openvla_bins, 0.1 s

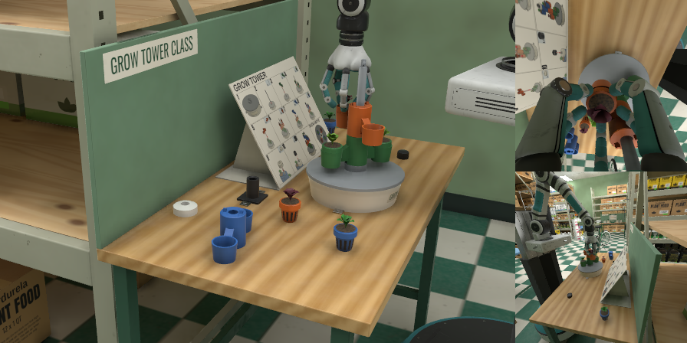R 226 -175 1617, -2 93 37, 33 35 -88, 52, tips 0 -33 146, 32 -10 146, 20 28 146, -20 27 146, -32 -10 146. Base. Camera 655, 2 -93 -37

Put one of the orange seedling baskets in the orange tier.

127 115 123 128 127 127 117 128 126 128 130 127 128 129 129 128 127 130 128 126 127 128 128 128 128
